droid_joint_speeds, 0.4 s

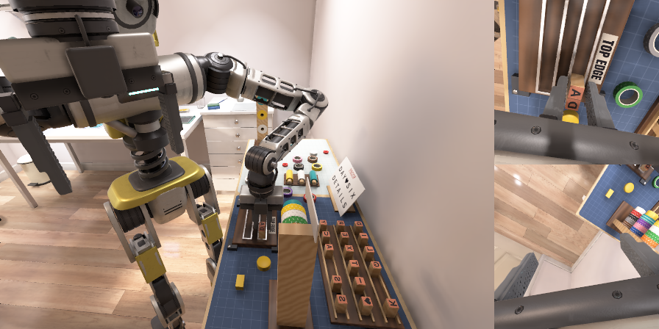R joints 123 34 -95 101 -60 98 -112, 387 -115 410, 0 0 -100, 0 100 0, 110. L joints 59 50 -93 125 58 -81 33, 298 164 53, 0 0 -100, 71 70 0, 25. Torso joints 474. Base. Camera 650 -143 526, -69 52 -51, 63 78 -5

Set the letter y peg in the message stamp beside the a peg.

[0.00, 0.00, 0.00, 0.00, 0.00, 0.00, 0.00, 0.00, 0.20, 0.28, 0.12, -0.04, 0.31, 0.02, -0.37, 0.74, -0.001, 0.000, 0.000, 0.000]
